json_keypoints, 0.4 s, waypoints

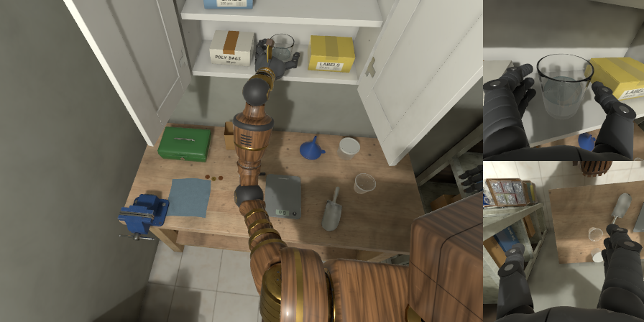R 436 -370 449, 0 0 -100, 0 100 0, 126, tips 0 -75 145, 23 74 147, 0 74 147, -23 74 147. L 779 285 606, 96 -25 -14, -26 -97 0, 95, tips 0 57 145, 23 -55 147, 0 -56 147, -23 -55 147. Camera 26 314 1145, 51 8 -85, 11 -99 -2
{"right": {"points": [435.7, -370.4, 569.1, 435.4, -443.2, 448.9, 435.6, -297.1, 449.2], "thumb": [0.0, -75.3, 145.1], "index": [23.0, 73.6, 146.7], "middle": [0.0, 73.6, 146.7], "ring": [-23.0, 73.6, 146.7]}, "left": {"points": [664.4, 315.7, 622.7, 764.6, 229.8, 606.4, 794.0, 340.9, 606.2], "thumb": [0.0, 56.8, 145.1], "index": [23.0, -55.5, 146.9], "middle": [0.0, -55.8, 146.9], "ring": [-23.0, -55.2, 147.0]}}

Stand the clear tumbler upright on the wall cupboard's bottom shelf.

{"right": {"points": [435.4, -370.0, 569.3, 435.2, -442.8, 449.2, 435.4, -296.7, 449.5]}, "left": {"points": [597.0, 319.7, 626.6, 696.9, 232.8, 610.3, 726.9, 345.5, 610.1], "thumb": [0.0, 57.3, 145.0], "index": [23.0, -56.0, 146.8], "middle": [0.0, -56.0, 146.8], "ring": [-23.0, -55.8, 146.9]}}
